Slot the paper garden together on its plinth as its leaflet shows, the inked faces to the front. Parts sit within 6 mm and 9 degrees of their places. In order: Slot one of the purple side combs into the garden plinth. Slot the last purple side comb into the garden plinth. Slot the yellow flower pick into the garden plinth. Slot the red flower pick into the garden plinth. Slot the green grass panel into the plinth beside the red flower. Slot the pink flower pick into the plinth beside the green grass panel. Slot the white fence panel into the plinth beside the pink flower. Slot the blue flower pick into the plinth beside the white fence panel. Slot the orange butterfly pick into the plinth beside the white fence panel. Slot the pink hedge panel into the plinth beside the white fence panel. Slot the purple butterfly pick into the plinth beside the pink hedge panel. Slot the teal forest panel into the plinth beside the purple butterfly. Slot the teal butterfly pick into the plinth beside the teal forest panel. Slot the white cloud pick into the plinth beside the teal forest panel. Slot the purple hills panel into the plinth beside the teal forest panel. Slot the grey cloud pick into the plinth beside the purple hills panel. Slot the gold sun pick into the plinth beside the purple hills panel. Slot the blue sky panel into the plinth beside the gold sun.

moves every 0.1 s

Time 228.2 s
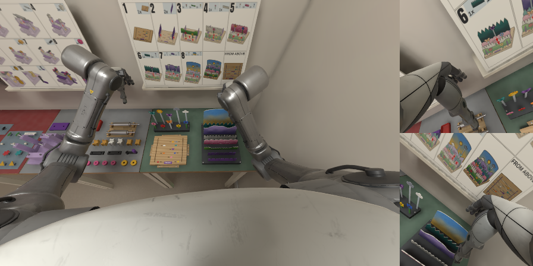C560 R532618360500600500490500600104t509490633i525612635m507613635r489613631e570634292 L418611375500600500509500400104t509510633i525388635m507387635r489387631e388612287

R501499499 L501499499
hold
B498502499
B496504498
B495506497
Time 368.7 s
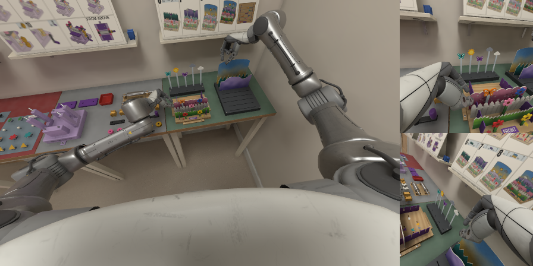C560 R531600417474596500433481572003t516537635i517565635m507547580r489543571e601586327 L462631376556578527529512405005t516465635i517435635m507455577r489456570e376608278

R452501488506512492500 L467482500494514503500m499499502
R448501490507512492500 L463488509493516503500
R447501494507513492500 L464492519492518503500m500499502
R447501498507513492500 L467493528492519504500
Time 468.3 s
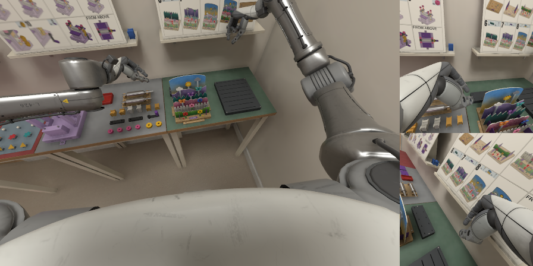C560 R539582431477597507432479570004t516536634i517565635m507547580r489543571e598571335 L443594378558576528530511405004t516464635i517435635m507453580r489457572e354548282

hold
hold
hold
hold
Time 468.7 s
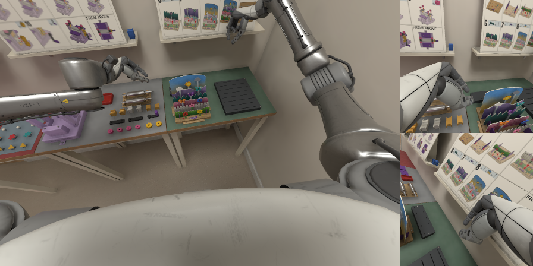C560 R539582431477597507432479570004t516536634i517565635m507547580r489543571e598571335 L443594378558576528530511405004t516464635i517435635m507453580r489457572e354548282

done
